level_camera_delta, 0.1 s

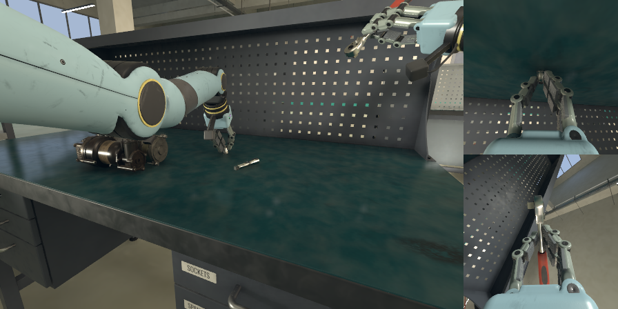R 288 -119 530, -52 -19 83, -57 -65 -50, 7. L -20 176 733, 15 84 51, -96 0 27, 13. Head 26 16. Camera 202, 0 27 96, 100 0 0

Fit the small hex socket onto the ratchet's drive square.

R500500501500500500493 L499503501500500500487
